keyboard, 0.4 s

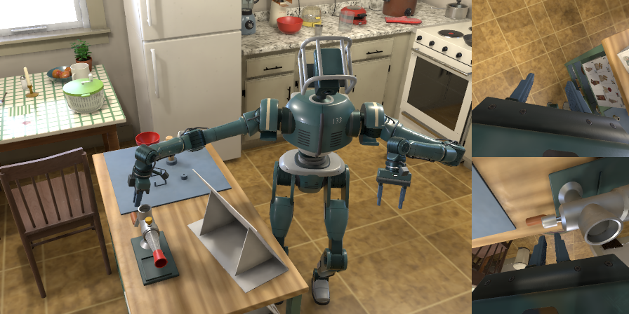R -380 1083 1370, -26 96 -9, 36 1 -93, 17. L 547 1027 1285, -10 90 -42, -97 0 24, 62. Base. Camera 1248, 0 54 84, 100 0 0

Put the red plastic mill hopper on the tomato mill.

R> d1 r3
